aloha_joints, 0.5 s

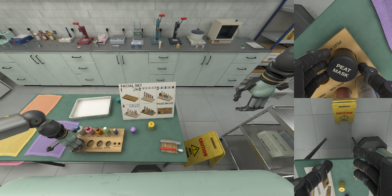R joints -7 123 5 115 -71 28 -57, 410 -468 356, 1 0 -100, -100 -1 -1, 36, tips 0 -28 145, 23 26 146, 0 26 146, -23 26 146. L joints 91 86 -124 115 -58 -12 -19, 332 449 60, 0 -3 -100, 71 71 -2, 54, tips 0 35 145, 23 -31 146, 0 -36 147, -23 -31 147. Torso joints 841. Base. Camera 131 -2 743, 64 -2 -77, -2 -100 0
[1.581, 1.495, -2.170, 2.009, -1.011, -0.211, -0.339, 0.43, 0.000, 0.035, 0.145, 0.023, -0.031, 0.146, 0.000, -0.036, 0.147, -0.023, -0.031, 0.147, -0.123, 2.149, 0.081, 2.005, -1.240, 0.486, -0.996, 0.29, 0.000, -0.028, 0.145, 0.023, 0.026, 0.146, 0.000, 0.026, 0.146, -0.023, 0.026, 0.146, 0.841, 0.000, 0.000, 0.000]

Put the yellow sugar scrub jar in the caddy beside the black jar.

[1.581, 1.495, -2.170, 2.008, -1.012, -0.210, -0.340, 0.54, 0.000, 0.043, 0.145, 0.023, -0.041, 0.146, 0.000, -0.042, 0.146, -0.023, -0.042, 0.147, -0.123, 2.149, 0.081, 2.006, -1.241, 0.486, -0.996, 0.29, 0.000, -0.028, 0.145, 0.023, 0.026, 0.146, 0.000, 0.025, 0.146, -0.023, 0.025, 0.146, 0.841, 0.000, 0.000, 0.000]
